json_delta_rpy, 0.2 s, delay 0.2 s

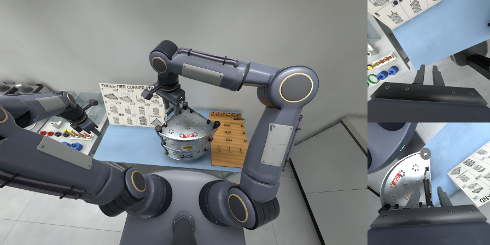R 374 85 375, 0 0 -100, 57 82 0, 44. L 309 476 231, 0 0 -100, -50 -86 0, 20. Base. Camera 43 7 784, 55 4 -84, 8 -100 0

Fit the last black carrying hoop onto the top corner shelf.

{"right": {"position": {"x": 10.5, "y": -24.6, "z": 17.6}, "rotation": {"roll": 0.0, "pitch": -0.1, "yaw": -3.1}}}
